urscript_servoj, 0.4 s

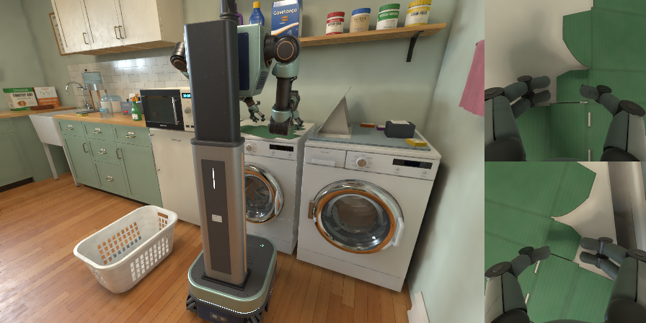R joints 8 -6 107 -4 -85 100, 564 -206 886, 50 2 -87, -16 -98 -12, 40, tips 0 -29 129, 12 28 130, -12 28 131. L joints 48 -10 44 12 -69 64, 725 53 886, 36 -35 -87, -53 -84 12, 40, tips 0 29 130, 12 -28 130, -12 -28 130. Torso joints 745. Base. Camera -901 -397 1195, 88 33 -35, 34 -94 -3
servoj([0.1450, -0.1035, 1.8651, -0.0719, -1.4838, 1.7405]) # right
rq_move(174) # right
set_thumb([0.000, -0.029, 0.129]) # right
set_index([0.012, 0.028, 0.130]) # right
set_middle([-0.012, 0.028, 0.131]) # right
servoj([0.8395, -0.1821, 0.7683, 0.2063, -1.1966, 1.1184]) # left
rq_move(175) # left
set_thumb([0.000, 0.029, 0.130]) # left
set_index([0.012, -0.028, 0.130]) # left
set_middle([-0.012, -0.028, 0.130]) # left
set_torso([0.745])
set_base([0.000, 0.000, 0.0000])

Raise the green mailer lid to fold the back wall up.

servoj([0.1391, -0.1025, 1.8578, -0.0707, -1.4705, 1.7411]) # right
set_index([0.012, 0.027, 0.131]) # right
servoj([0.8396, -0.1803, 0.7498, 0.2093, -1.1791, 1.1135]) # left
rq_move(174) # left
set_thumb([0.000, 0.029, 0.129]) # left
set_index([0.012, -0.028, 0.131]) # left
set_middle([-0.012, -0.027, 0.131]) # left
set_base([0.000, 0.000, 0.0001])
